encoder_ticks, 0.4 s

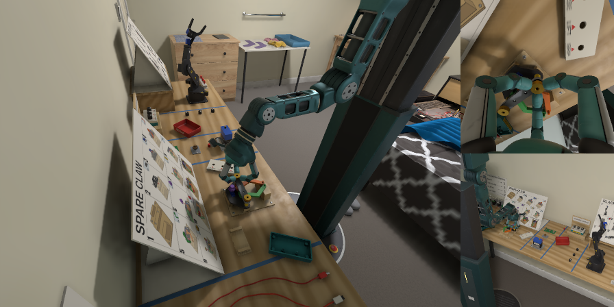R joints 5 3 85 12 -50 162, 460 -13 55, -1 0 -100, -99 -16 1, 19, tips 0 -18 136, 16 9 137, -14 8 136. Torso joints 835. Base. Camera 724 394 565, -38 -67 -64, -89 46 5
2100,2082,3016,2180,1481,3892,19,0,-18,136,16,9,137,-14,8,136,835,0,0,2048

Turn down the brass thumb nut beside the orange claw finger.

2161,2119,2975,2416,1330,3450,24,0,-20,136,19,11,136,-16,9,136,835,0,0,2048
